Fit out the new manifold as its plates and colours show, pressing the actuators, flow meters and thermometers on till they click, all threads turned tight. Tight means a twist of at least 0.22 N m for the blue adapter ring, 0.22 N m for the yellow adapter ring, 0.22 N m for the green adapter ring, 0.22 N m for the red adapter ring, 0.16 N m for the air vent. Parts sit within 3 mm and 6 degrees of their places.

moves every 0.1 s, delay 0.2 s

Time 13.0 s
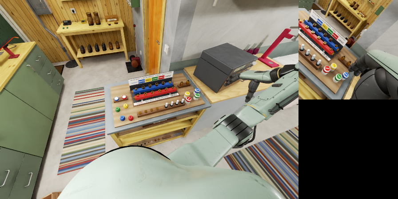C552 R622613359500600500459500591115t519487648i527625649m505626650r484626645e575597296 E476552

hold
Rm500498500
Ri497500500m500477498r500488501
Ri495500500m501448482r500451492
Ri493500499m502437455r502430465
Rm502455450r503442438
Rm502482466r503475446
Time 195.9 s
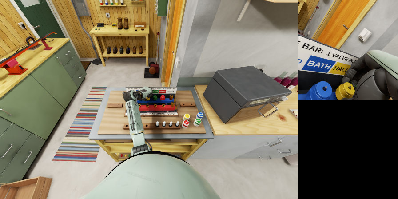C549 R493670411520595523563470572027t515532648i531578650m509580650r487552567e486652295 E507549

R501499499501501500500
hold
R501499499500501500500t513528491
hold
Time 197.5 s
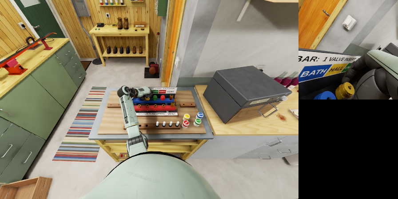C549 R493670411526595517579469553027t515532648i531578650m507580650r487552567e481647302 E507549

R502498498501485500500
R502498498500478500500i500501500m500501500
R502498498500472500500t500500499i500501500m500501500
R503497498501469500500t499498500i500503500m500504500
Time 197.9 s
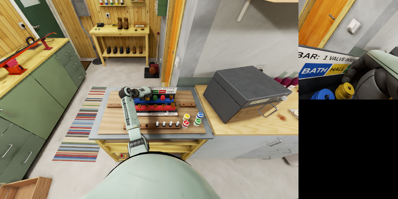C549 R493670411522595521569470566032t516529648i532579650m508581650r487552567e485652296 E507549

R504496498501468501500t500495500i499507500m500507500r500499504
R507496499500470501500t502494501i499508500m500507500r500497507
R511497500501472500500t503496500r500497509
R513498500501473500500t503499500r500498507
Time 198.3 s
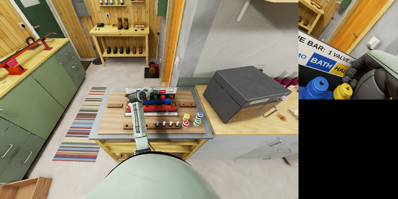C549 R494668411511595528533470590041t515526648i531585650m508586650r487551569e494657287 E507549

R516498500500475501500m500500499r500500505
R521498500500476501500r500500503
R525499501500475501500
R524501501500474501500r500500501
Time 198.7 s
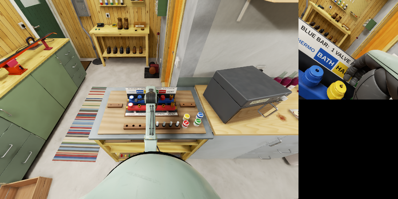C549 R500667411500595530496470595046t519523648i531589650m508589650r487548578e502657287 E507549

R519503501500473501500
R515503501500472501500
R511504501501474501500
R507505501501480501500
